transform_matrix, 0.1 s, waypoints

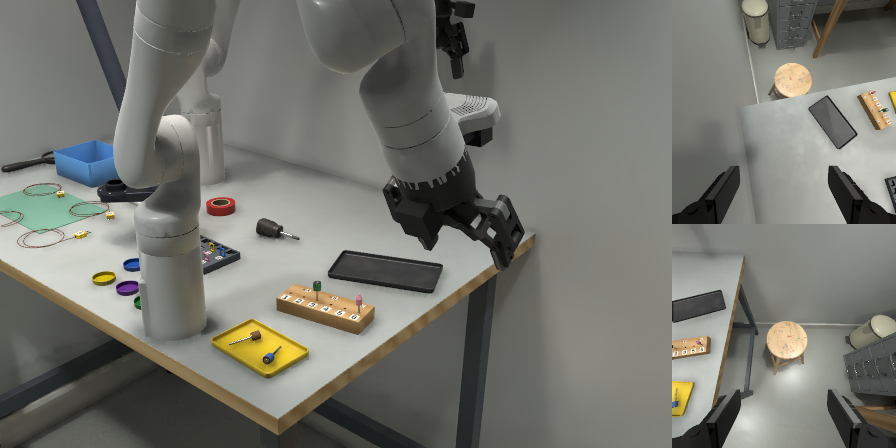R 420 -629 1064, 41 34 -85, 70 -71 5, 84. L 537 3 1115, 14 -33 -93, -84 -53 6, 85. Camera 212 -1321 1404, 9 91 -40, 100 -10 0
right matrix: 0.586 0.700 0.409 0.420 0.614 -0.713 0.339 -0.629 0.528 0.053 -0.847 1.064; gripper: 0.084
left matrix: 0.520 -0.843 0.136 0.537 -0.780 -0.534 -0.328 0.003 0.349 0.065 -0.935 1.115; gripper: 0.085

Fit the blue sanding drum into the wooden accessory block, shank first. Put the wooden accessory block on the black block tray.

right matrix: 0.586 0.699 0.409 0.415 0.614 -0.713 0.339 -0.624 0.529 0.053 -0.847 1.059; gripper: 0.044
left matrix: 0.521 -0.843 0.135 0.528 -0.779 -0.534 -0.328 -0.004 0.349 0.065 -0.935 1.109; gripper: 0.079
